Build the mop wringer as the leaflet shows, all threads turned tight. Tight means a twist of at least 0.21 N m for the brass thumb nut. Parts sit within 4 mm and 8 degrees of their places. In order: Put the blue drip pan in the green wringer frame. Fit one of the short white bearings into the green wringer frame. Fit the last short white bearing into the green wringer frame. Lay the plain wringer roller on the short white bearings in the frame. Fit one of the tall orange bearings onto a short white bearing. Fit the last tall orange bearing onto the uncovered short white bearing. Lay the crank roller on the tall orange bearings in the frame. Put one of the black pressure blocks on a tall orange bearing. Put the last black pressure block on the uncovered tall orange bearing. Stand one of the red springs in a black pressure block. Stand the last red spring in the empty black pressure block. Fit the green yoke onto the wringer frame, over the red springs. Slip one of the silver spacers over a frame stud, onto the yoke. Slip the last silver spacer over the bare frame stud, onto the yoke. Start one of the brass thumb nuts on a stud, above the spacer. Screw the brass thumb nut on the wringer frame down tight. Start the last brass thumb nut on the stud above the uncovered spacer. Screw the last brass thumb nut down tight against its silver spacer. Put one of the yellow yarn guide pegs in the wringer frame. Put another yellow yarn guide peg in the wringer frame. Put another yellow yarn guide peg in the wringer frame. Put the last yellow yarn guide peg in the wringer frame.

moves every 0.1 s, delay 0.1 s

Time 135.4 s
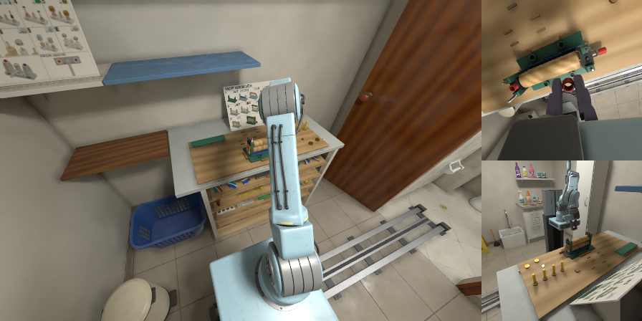C546 R546627443492594533597499525017e528552353

R516525509501494500500
R504521503
R499512499500500500500
hold
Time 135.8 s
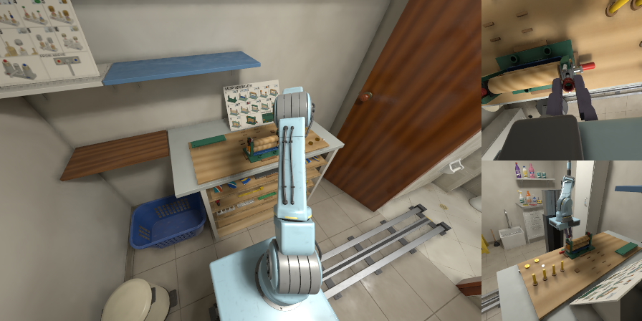C546 R554637448488594532593500536017e537560359

hold
hold
hold
R500502501
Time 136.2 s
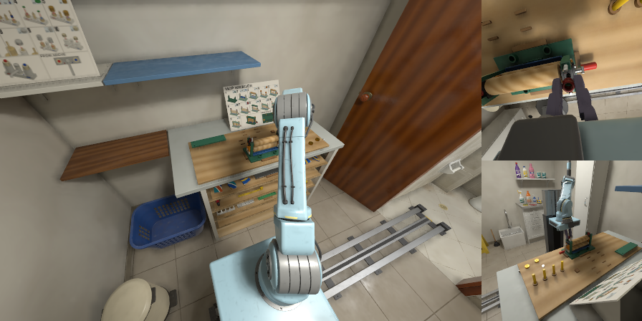C546 R554638447488594532593500536017e537560359

R500504501
R500505501
R501505500
R500506499
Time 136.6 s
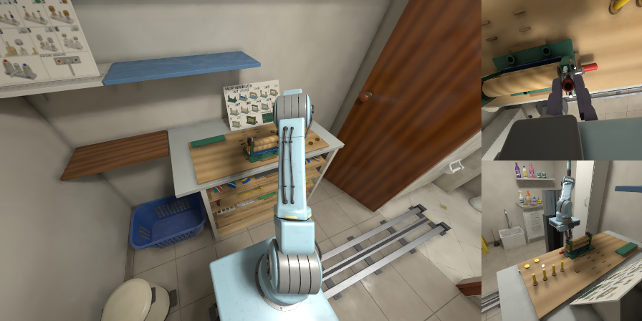C546 R554639448488594532593500536017e537561360

R500506500
R500506500
R500507500
R500500501
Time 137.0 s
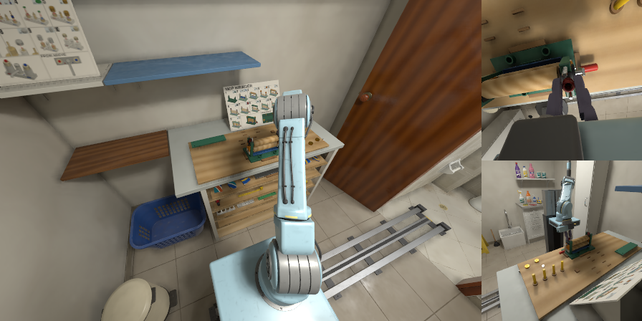C546 R554641448488594533593499536017e537561360

R500500500
hold
hold
hold
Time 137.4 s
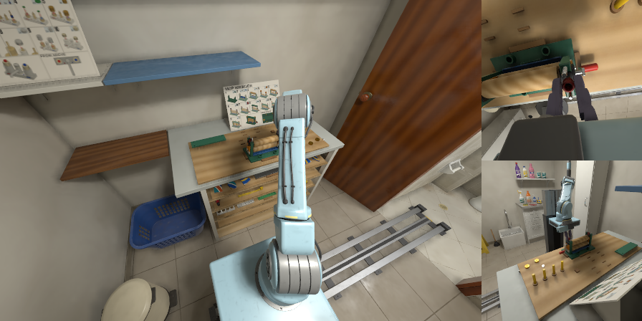C546 R554641448488594532593500536017e537561360

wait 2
R500501500
R500502500500499500500
R500504500
R500507500500500500500
R500508500
R500500501
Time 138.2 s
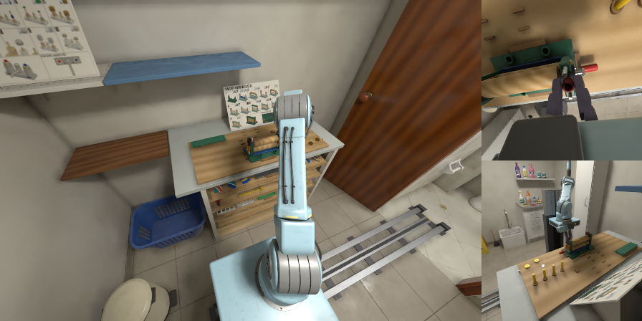C546 R554641448488594533593499537017e537561360

hold
R500500500
hold
hold
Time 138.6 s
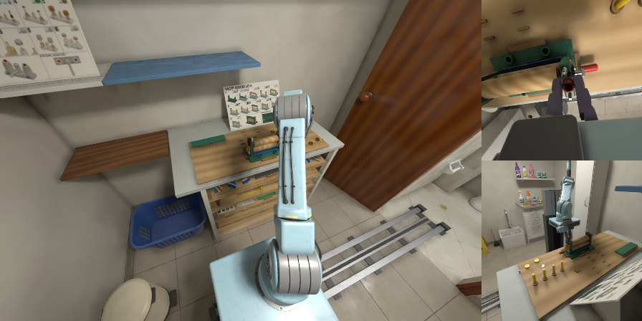C546 R554641448488594532593500537017e537561360

hold
R499494500
R499490500
R500492500
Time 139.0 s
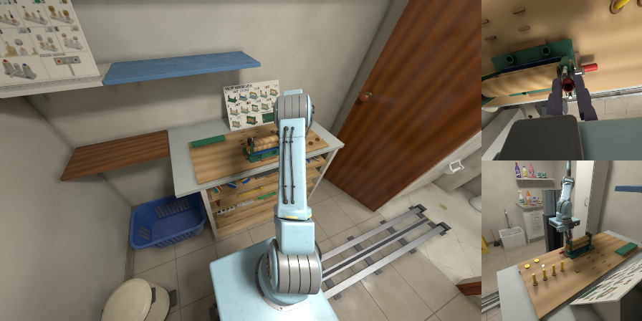C546 R554639448488594532593500537017e537561360

R500497500
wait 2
R500501500
R501503500
R501505500
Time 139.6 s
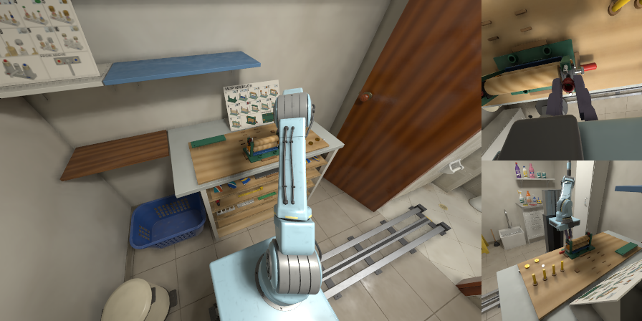C546 R554638448488594532593500537017e537560359

R500505500
R499505500
R500506500
R500506500
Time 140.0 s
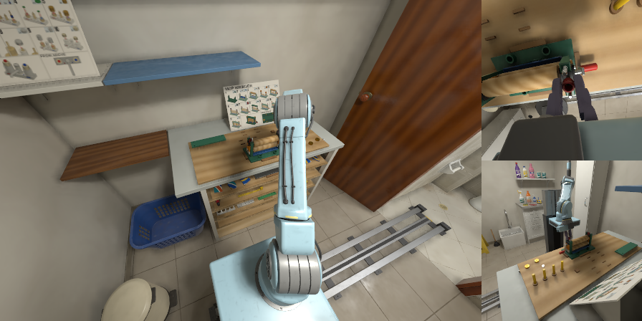C546 R554640448488594532593500537017e537561360

R500506500
R500507500
hold
R500500500
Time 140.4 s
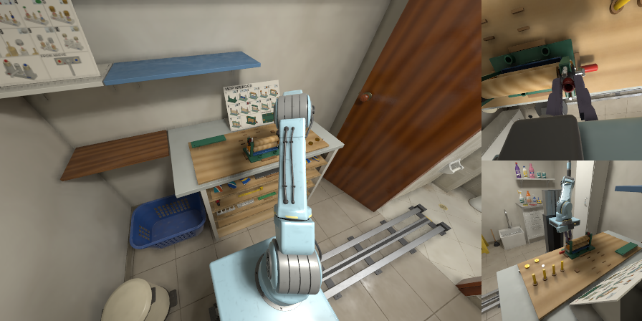C546 R554641448488594533593499537017e537561360

hold
R500500500500500500500
R500500500
hold
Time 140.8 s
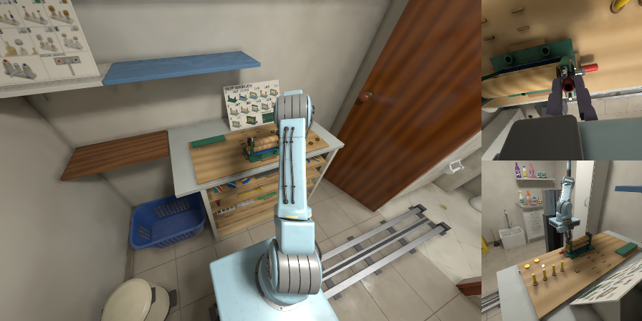C546 R554641448488594532593500537017e537561360

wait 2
R500501500499500501500
R500503500
R500505499
R500506499
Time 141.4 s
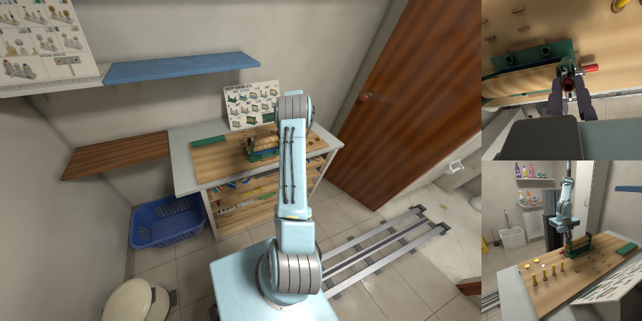C546 R554641448487594532593500537017e538562360

hold
hold
hold
R500499500500500500500
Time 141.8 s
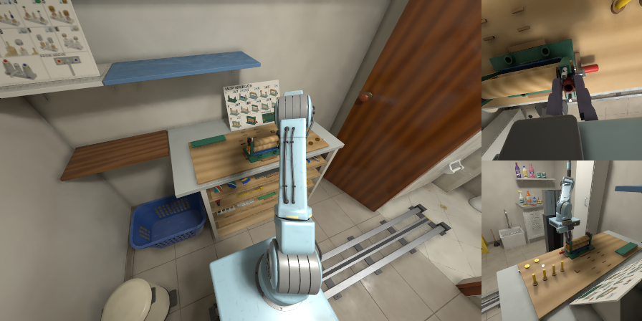C546 R554642448487594532593500537017e538562360

hold
hold
hold
hold
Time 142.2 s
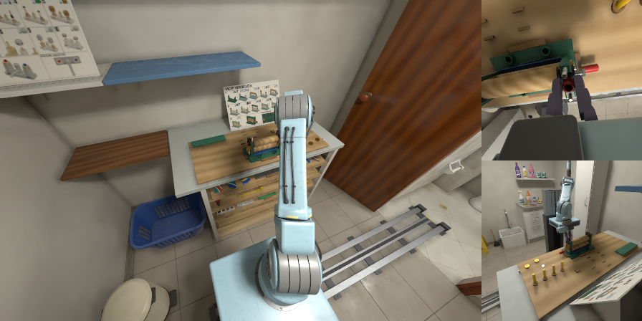C546 R554641448487594532593500537017e538561360

hold
R500500500500500500510
R500500500500500500508
hold
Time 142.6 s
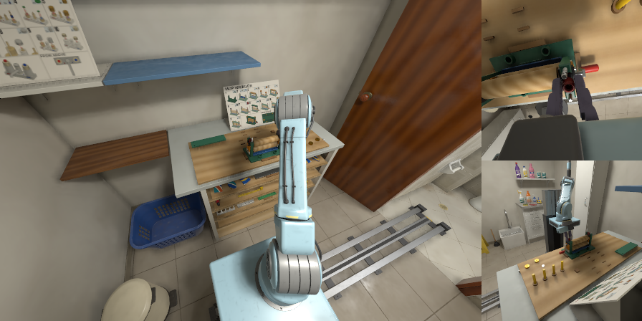C546 R554641448487594532593500537022e538561360

hold
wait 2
R499502499
R498501498
R498489499
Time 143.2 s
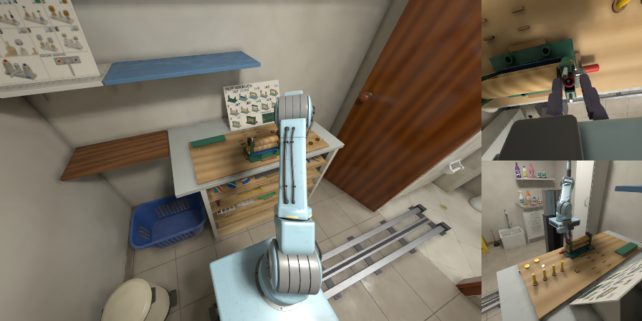C546 R554642447487594532593500537025e538561360

R499474500
R498465500
R492466501499498500540
R477477503498492498540
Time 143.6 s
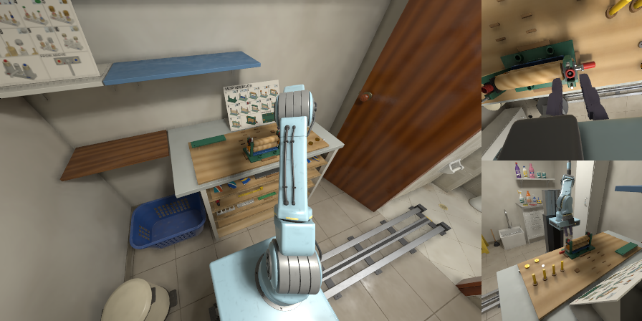C546 R553631447487594532593500537025e537558357

R463491505498485497540
R455504506497479495534
R455511505497475494500
R455515505497473494500
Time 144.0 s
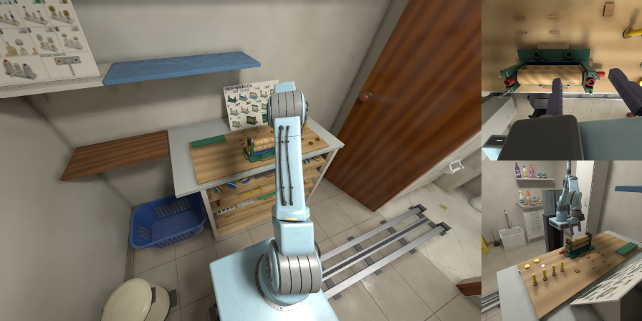C546 R537628449486596525581496559071e532558358

R456517505498473494500
R456517505499474493500
R455517505500474493500
R455517505501473493500
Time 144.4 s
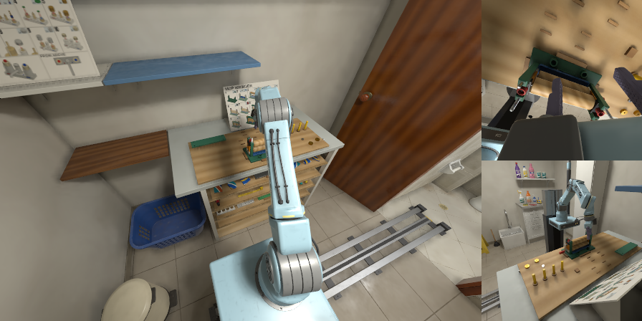C546 R517635451487598517551491586072e524565362

R457517506501473493500
R457516506502473494500
R455517506503472494500
R457517506504473494500
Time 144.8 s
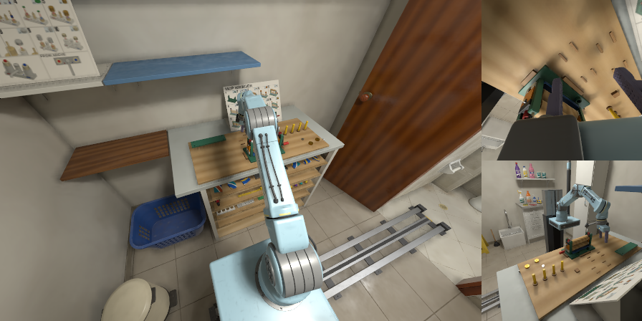C546 R498642453490598515511486598072e516574366

R456518507504473494500
R456520507504476495500
R458522506504480497500
R470521504503488498500
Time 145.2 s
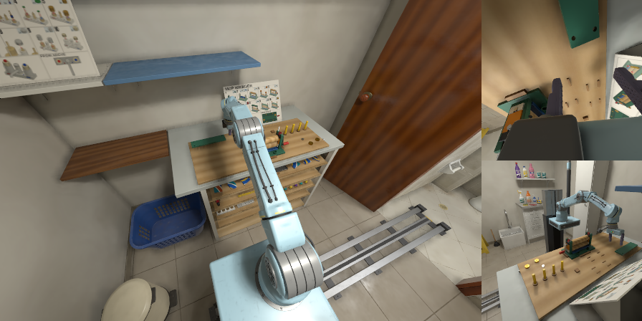C546 R479651456492598518472481594072e506585369

R484517502
R493509501500499500500
hold
hold
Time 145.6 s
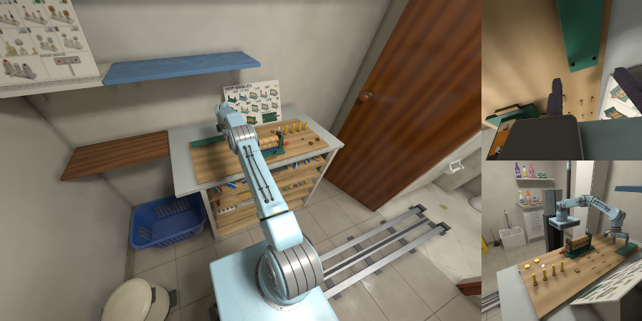C546 R472656456492598519464480591072e501594370

hold
R490502497
R479503493
R472504490
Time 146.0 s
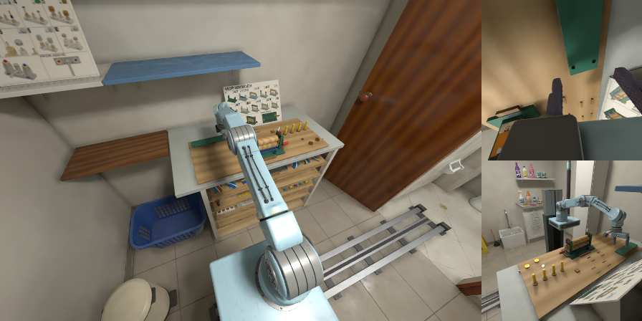C546 R469657455492598519464480591072e500594370

R471505490
R470507490
R470509491501500500500
R474514494
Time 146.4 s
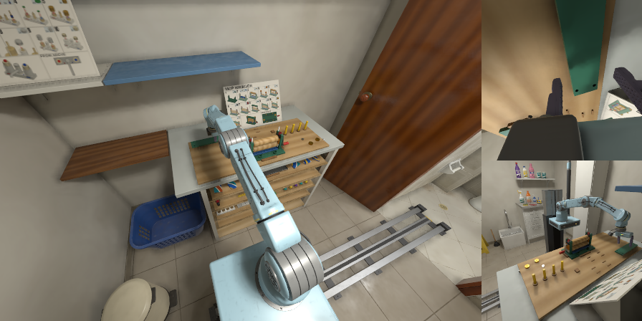C546 R457659451492598519465480591072e493596368

R479519496
R488521500
R495518502
R499512503
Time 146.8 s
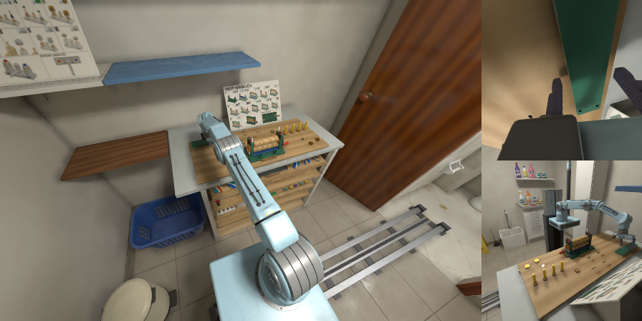C546 R449667450492598520465479591072e488604367

hold
hold
hold
R500500500500500500460
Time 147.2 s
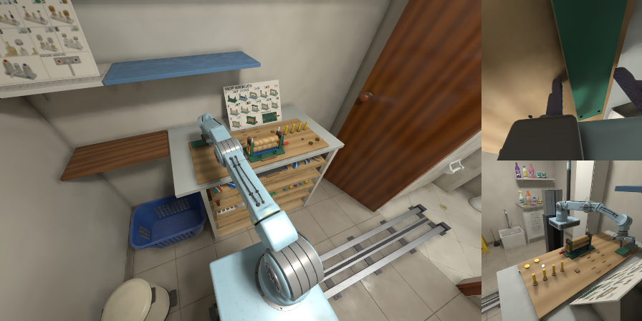C546 R449669450492598520465479591072e488608368

R500500500500500500460
R500500500500500500460
R500500499500500500460
R500500499500500500490
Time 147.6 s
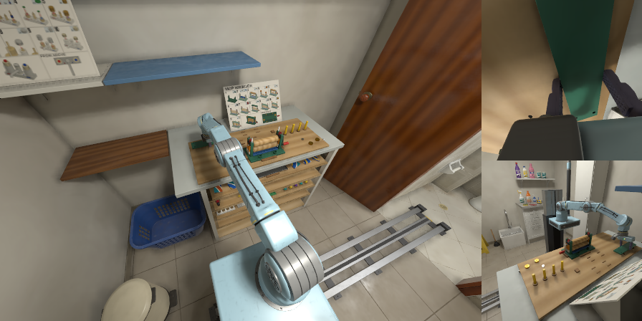C546 R449669450492598520465479591056e488608368

R500500500500500500490
R500500500500500500490
hold
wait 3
R501491498
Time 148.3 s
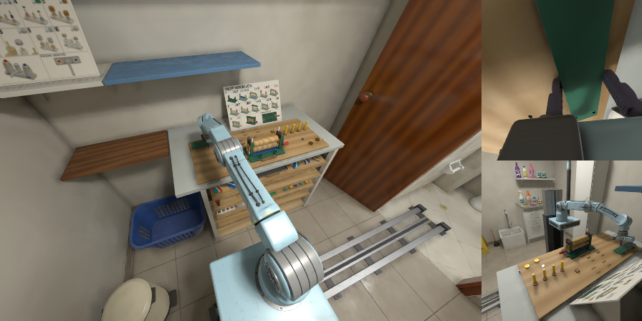C546 R449669450492598520465479591056e488607368

R502483496
R502479496
R501483497
R500489498
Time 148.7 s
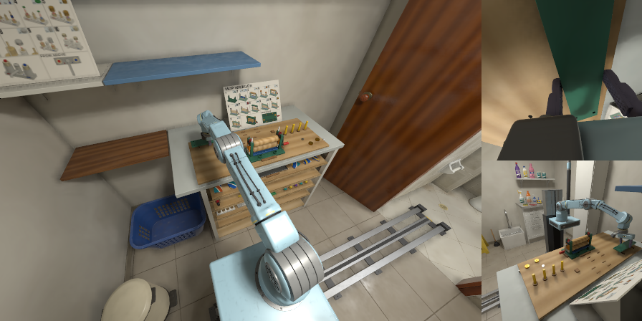C546 R450664449492598519465479591056e488601367

hold
hold
hold
R499487497
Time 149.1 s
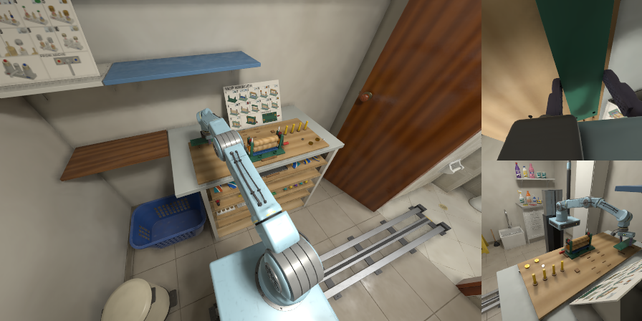C546 R450662448492598519465479591056e488598366

R496474492e495477492
R491466481e492461483
R485468471
R482470462
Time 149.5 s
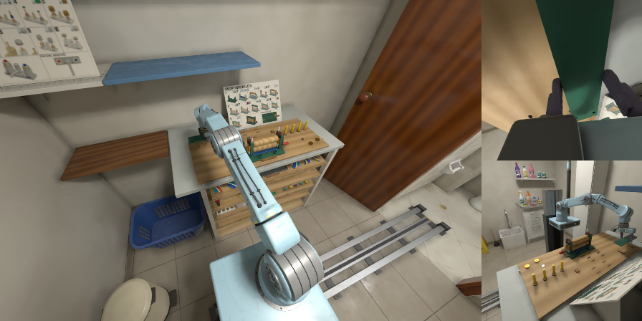C546 R448653444492598520465479591056e487589362

R481477460501500500500
R485490469
R491501482
R496504493
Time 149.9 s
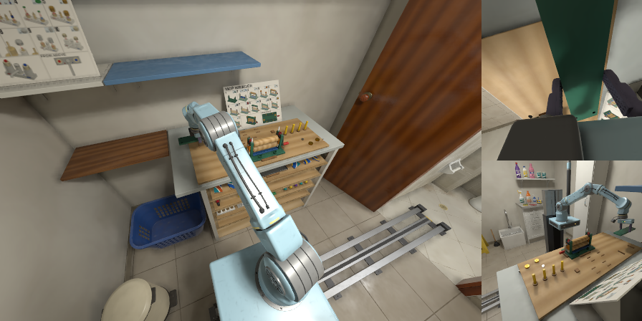C546 R440644429492598521464478591056e483571351

hold
R500499499
hold
hold
hold
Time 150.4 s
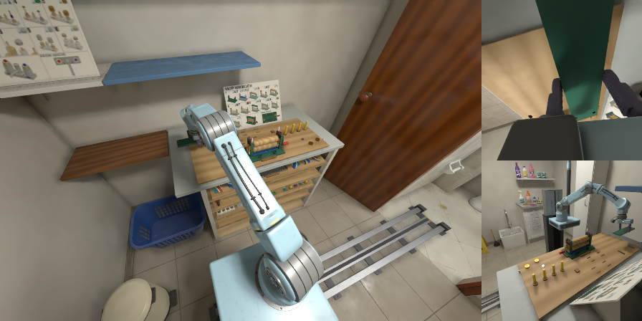C546 R439645427492598520464478591056e482570350

B500495500
B500487500
B500478500
B501470500
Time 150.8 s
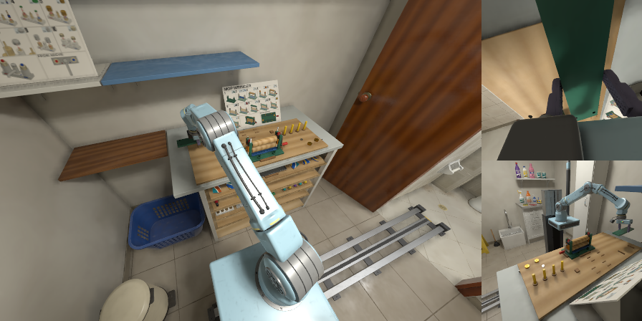C546 R439645427492598520464478591056e481570349

B501462500
B500454500
R501498500 B500447500
B501442500
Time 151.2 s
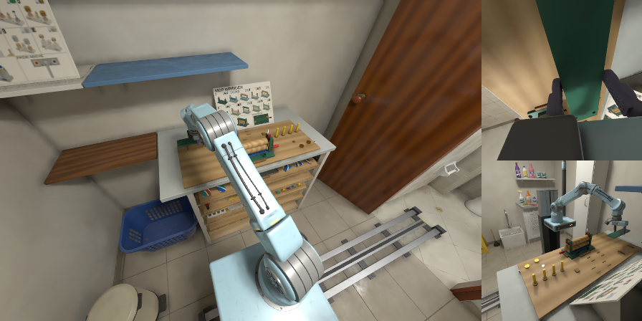C546 R439645427492598520464478591056e480570349

B501438500
B500436500
B500434500
B501432500
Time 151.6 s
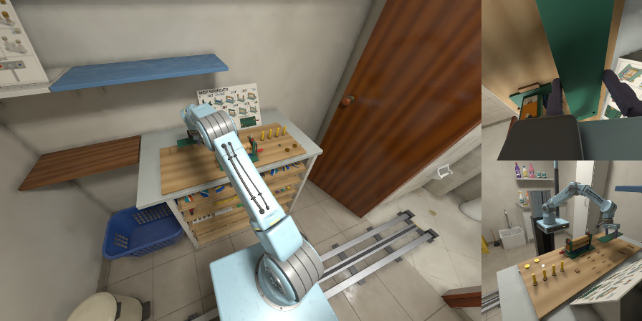C546 R440645427492598520465478591056e479570349

B501433499
B500434500
B500438500
B501442500
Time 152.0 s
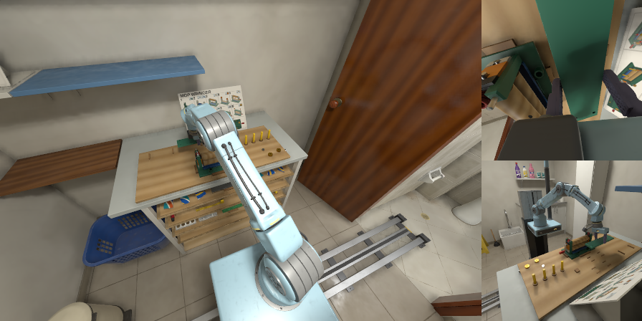C546 R439645427492598520465478591056e479570349

B501448500
B500453500
B500461500
B500468500
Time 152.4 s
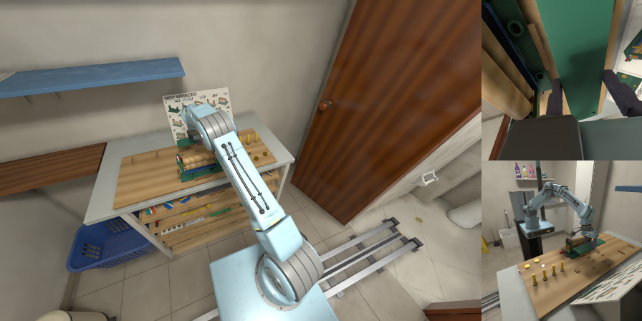C546 R439645427492598520465478591056e480570349

B500477500
B501486500
hold
hold
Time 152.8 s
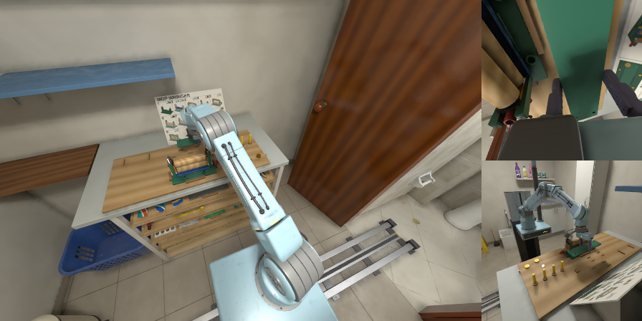C546 R439645427492598520465478591056e482570349

hold
hold
hold
hold
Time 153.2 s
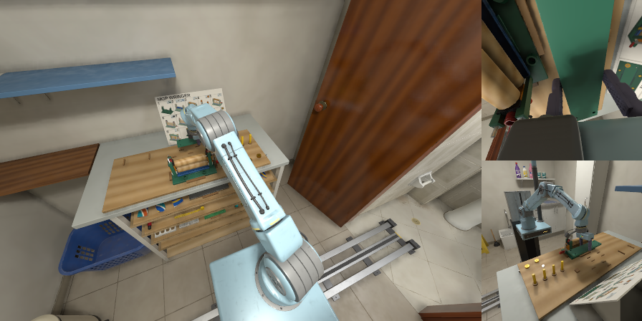C546 R439645427492598520464478591056e482570350

hold
R499487497
R497474491
R492466480
R488467470501500500500
